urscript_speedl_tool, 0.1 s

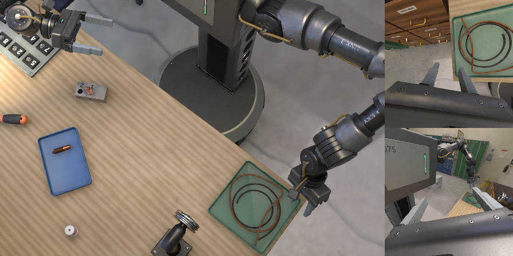R -247 1030 603, 98 13 -16, -10 -37 -92, 110. L 292 1268 196, -6 90 -42, -53 33 78, 46. Camera 1372, -1 95 32, 100 1 0

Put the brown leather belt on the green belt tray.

speedl(in_tool([0.000, 0.000, 0.000, 0.00, 0.00, 0.00]), a=5) # right
rq_move(0) # right
speedl(in_tool([0.003, -0.093, -0.013, 0.15, -0.33, 0.13]), a=5) # left
rq_move(148) # left
